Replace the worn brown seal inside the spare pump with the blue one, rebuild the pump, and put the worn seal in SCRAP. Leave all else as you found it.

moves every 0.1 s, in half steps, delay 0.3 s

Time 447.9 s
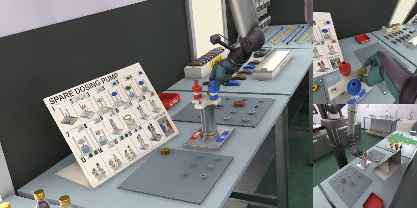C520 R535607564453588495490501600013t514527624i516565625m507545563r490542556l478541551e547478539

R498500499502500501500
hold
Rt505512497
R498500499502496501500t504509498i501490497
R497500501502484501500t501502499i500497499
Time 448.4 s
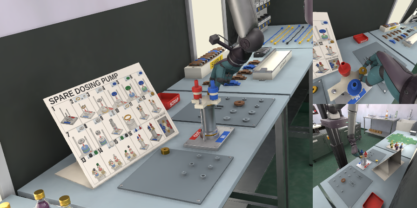C520 R535607564454588496492500600013t514527624i516565625m507545563r490542556l478541551e546478539

R498500504502466501500t500499500i500501500
R496500507502436501500t500496500i501503500e522508544
R495500509499410502500e532508558
R497498510499392502500i500502500e538508564
R500498509499382502500e536510559
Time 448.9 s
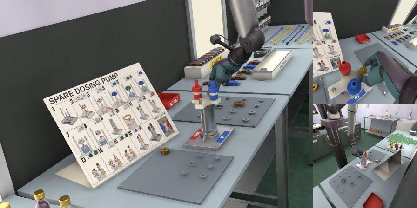C520 R535607564454589491481500598015t515526624i516567625m507545563r490542556l478541551e548478542

R500498509500374500500e530514549
R499498506500370500500i499498500m500498509r500498507l501498506e517524532
R499498506501370498500t500500501i499496500m499498512r500498510l501498509
R500500504501374498500
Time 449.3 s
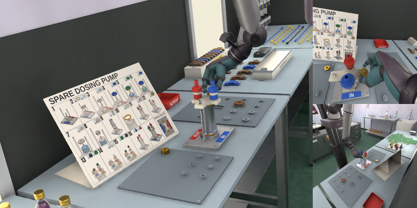C520 R533608564463588470436500577019t515523624i516569625m507545563r490542556l478541551e552480549

R501498503501402498500t500505499i500498499m500501503r500500503l500500503
R502498501499438497500t500512498i501492498m500501498r500500498l500500498
R504498500498476499500t501516496i502487496m500500497
R505498498500504500500t501514497m500500497r500500497l501500497
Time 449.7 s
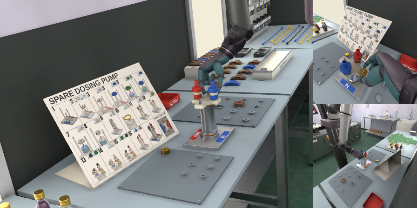C520 R533608564495588454400499509017t515522625i515565625m506543574r490540566l479539560e553486552

R507498499500542500500m500500497r500500497l501501497
R508498498500580500500i502487496m500500497e514466508
R511498497500610500500m500500497r500500497l500500498
R510498494500624500500m500500497l500500498e510464499
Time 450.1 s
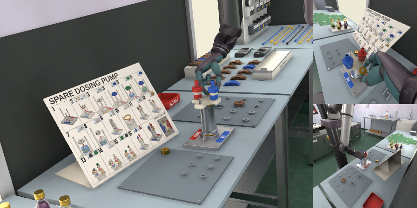C520 R534608564502588453400500495012t515527624i516564625m506544571r490540563l479539557e553486553

R511498492500628500500i501489497m500500497r500501497l500500498e493474480
R510500490500628500500
R510500490501626498500t504514497m500500497r500501498l500501498
R508500489501622498500
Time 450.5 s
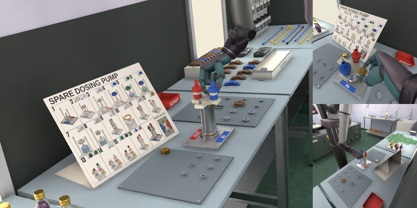C520 R534607564476588459414500550013t514526624i516563625m506544567r490540559l479540554e555480553

R507500490501604498500
R505500491500576500500t506514497m500501499r500501499l500501499e466496441
R504500493500546500500e477498458
hold
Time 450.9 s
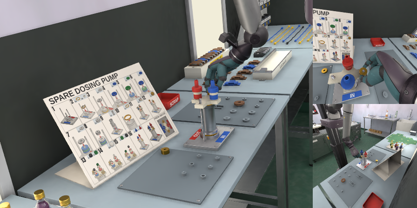C520 R535607564456588483465500594012t513526624i515563625m506544564r490541557l478541552e549478545

hold
R499500497502504501500
hold
hold
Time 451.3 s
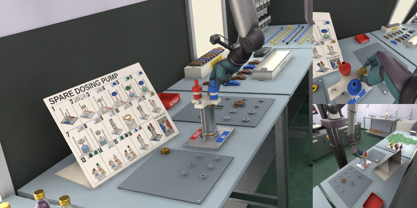C520 R535607564453588495490501599012t513527624i515564625m506545563r490542556l478542551e547478540

hold
Rt504509498i501490497r500501500
Rt501503499i500496499
Rt500499500i500501500r500499500
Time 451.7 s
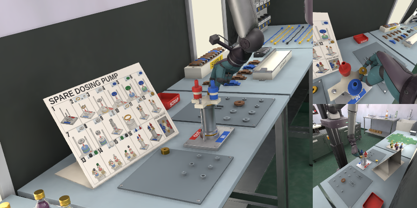C520 R535607563453588496491500600012t514528624i515565625m506545563r490542556l478542551e547478539

R500500500t500496500i500503500r500499500
Ri500503500
hold
hold
Rt501498500
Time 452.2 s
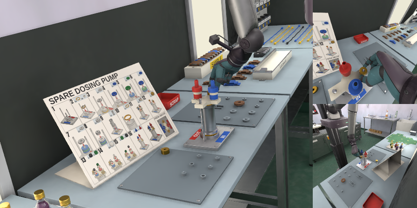C520 R535607563453588496491500600016t513525624i515568625m506545563r490542556l478542551e547478539

R504496500
R511484501
R520468502t500501500i500501500m500499502r500500502l500499501
R530446503m500499504r500500503l500499503
R538428505500498500500m500499507r500499503
